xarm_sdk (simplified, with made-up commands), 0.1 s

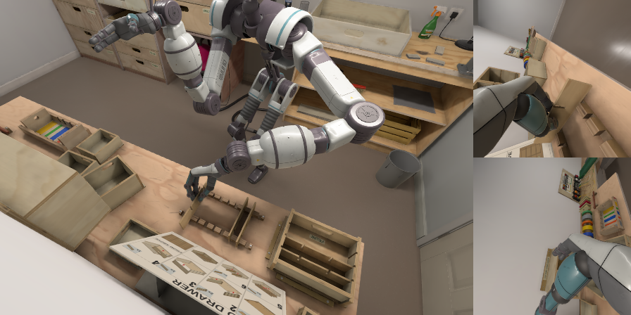R 732 -37 538, 72 69 8, 67 -67 -32, 119, tips 21 -14 152, 30 130 154, 6 130 155. L 766 348 65, 55 19 -81, -33 94 0, 1, tips 21 -46 153, 29 -66 154, 6 -68 154. Base. Camera 982 757 849, -46 -44 -77, -71 70 3
right.set_servo_cartesian([731.9, -36.7, 537.9, -76.7, -71.0, -58.9])
right.set_gripper_position(850)
right.move_thumb(21.3, -13.6, 151.9)
right.move_index(29.9, 129.6, 153.6)
right.move_middle(5.8, 130.3, 154.5)
left.set_servo_cartesian([766.2, 348.3, 65.1, 180.0, 35.9, -160.6])
left.set_gripper_position(7)
left.move_thumb(21.3, -45.9, 152.6)
left.move_index(29.3, -66.4, 153.7)
left.move_middle(5.7, -68.0, 154.0)
base.move(0.0, 0.0, 0.0)

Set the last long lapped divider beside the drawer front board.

right.set_servo_cartesian([731.4, -37.0, 538.1, -76.6, -71.0, -59.0])
right.move_thumb(21.3, -13.5, 151.9)
left.set_servo_cartesian([765.6, 347.7, 102.2, 180.0, 35.8, -160.6])
left.set_gripper_position(0)
left.move_thumb(23.4, -60.7, 147.8)
left.move_index(29.0, -57.5, 150.3)
left.move_middle(6.0, -63.3, 152.0)
base.move(0.1, 0.1, 0.0)
